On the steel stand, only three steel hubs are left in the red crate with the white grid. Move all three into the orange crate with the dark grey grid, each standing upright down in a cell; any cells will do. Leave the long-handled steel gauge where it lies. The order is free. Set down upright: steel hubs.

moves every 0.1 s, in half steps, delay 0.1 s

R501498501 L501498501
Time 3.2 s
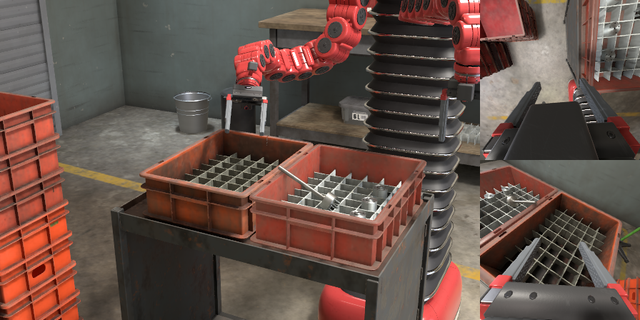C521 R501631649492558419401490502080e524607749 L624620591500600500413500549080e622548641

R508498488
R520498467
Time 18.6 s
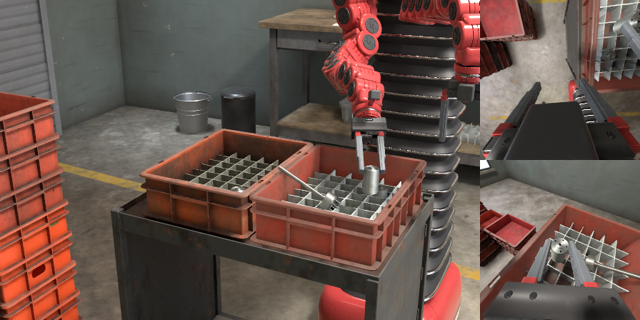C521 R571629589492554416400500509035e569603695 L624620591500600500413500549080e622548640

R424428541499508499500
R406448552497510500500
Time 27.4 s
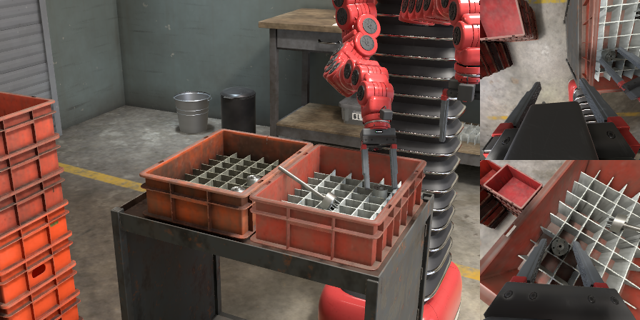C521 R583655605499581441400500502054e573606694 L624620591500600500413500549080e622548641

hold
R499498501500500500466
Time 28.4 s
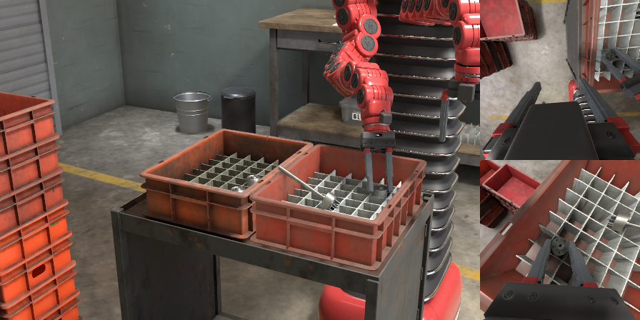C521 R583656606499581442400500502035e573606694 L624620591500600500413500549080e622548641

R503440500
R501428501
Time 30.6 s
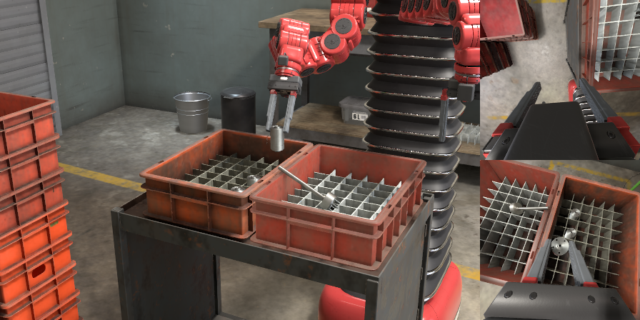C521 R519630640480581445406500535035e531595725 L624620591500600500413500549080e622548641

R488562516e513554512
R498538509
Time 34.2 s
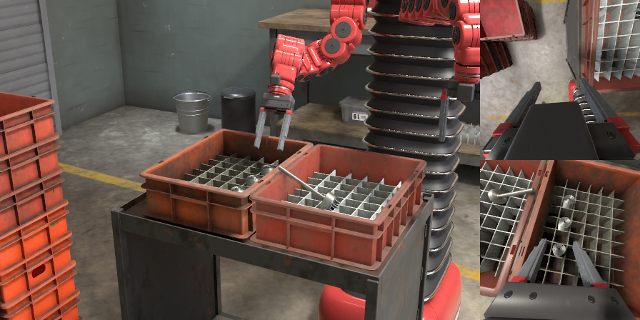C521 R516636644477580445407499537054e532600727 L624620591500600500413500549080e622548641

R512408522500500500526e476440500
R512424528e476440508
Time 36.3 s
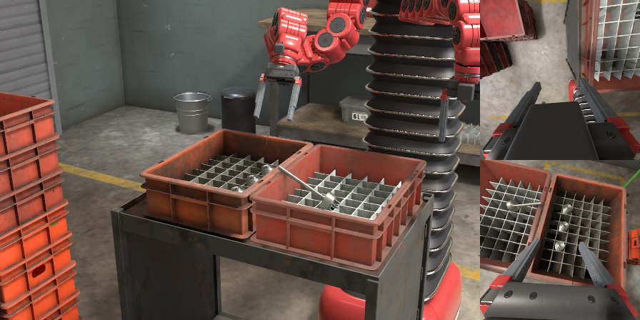C521 R519621648478581445407500537080e527588729 L624620591500600500413500549080e622548641

hold
hold
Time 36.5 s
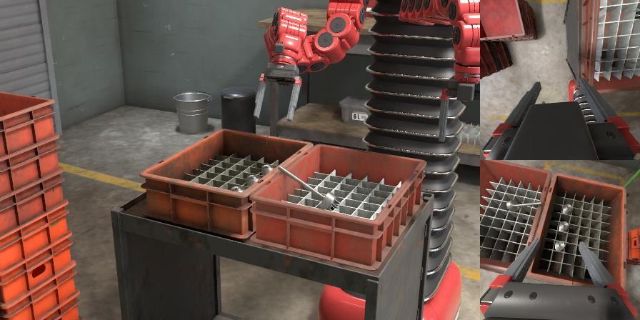C521 R519621648478581445407500537080e527588729 L624620591500600500413500549080e622548641

done
